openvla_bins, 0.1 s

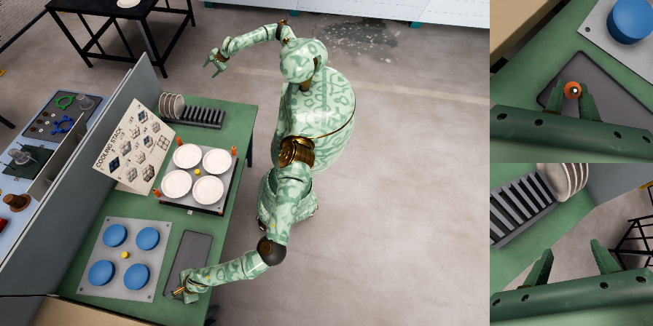R -200 -524 1308, -62 29 73, -64 -72 -27, 63. L -261 521 943, -49 55 68, -29 -84 47, 23. Base. Camera 1127, -2 -49 -87

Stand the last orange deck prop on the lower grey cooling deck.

128 128 128 128 128 128 146 133 113 128 128 133 137 0 128 128 128
